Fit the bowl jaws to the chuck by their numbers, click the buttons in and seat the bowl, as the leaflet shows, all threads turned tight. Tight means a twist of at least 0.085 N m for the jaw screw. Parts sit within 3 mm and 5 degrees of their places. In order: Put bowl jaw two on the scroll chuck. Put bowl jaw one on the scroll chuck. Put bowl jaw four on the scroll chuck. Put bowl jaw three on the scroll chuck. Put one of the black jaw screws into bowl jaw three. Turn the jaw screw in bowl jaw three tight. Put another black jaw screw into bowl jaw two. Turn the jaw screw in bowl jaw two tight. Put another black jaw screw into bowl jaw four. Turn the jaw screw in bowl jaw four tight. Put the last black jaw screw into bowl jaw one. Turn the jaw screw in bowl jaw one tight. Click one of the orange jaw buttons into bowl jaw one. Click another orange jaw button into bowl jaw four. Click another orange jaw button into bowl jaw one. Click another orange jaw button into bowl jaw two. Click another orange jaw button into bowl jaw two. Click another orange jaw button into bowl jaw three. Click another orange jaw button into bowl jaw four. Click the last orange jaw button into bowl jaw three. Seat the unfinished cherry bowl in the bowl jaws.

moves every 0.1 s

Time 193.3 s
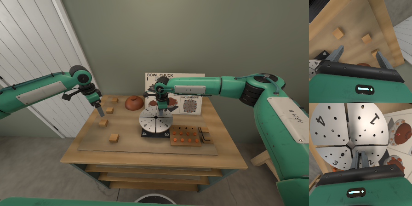C542 R508627361500600500496500600008e591553324 L418608353500600500431500572104e351560286

R500498499500555500500
R500498499500556500500
R500498499500556500500
R500498499500556501500
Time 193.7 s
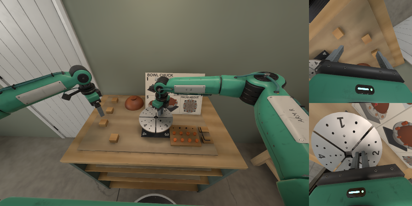C542 R508627361501600500564500577008e591552324 L418608353500600500431500572104e352560286

R500498499500556501500
R500498499500556501500e498494500
R500498499500555501500
R500498499500555501500
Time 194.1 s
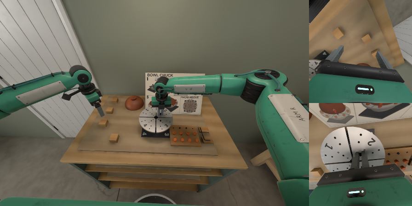C542 R508627361501600500600499494008e590549324 L418608353500600500431500572104e352560286

R500498499500556501500
R500498499500556501500
R500498499500556501500
R500498499500556501500e498495500
